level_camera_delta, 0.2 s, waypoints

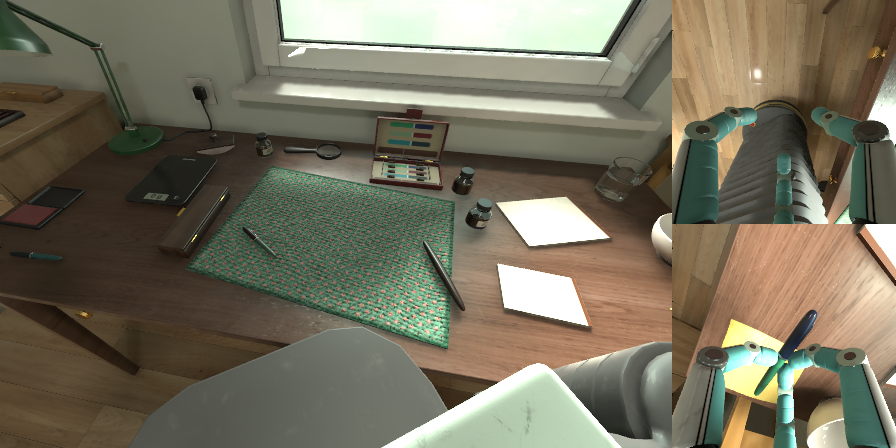R 615 430 191, 1 100 1, 12 -2 99, 9, tips 0 -16 133, 11 7 131, -7 6 131. L -491 350 44, 0 100 0, -38 0 92, 71, tips 0 44 147, 37 -22 147, -37 -22 147. Base. Head -23 46. Camera 1252, 0 72 70, 100 0 0

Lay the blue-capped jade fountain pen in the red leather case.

R460460540505457498491t500503498i499498499m502497498 L500500500500502500501t500500499i501499500m499499500 B500500500
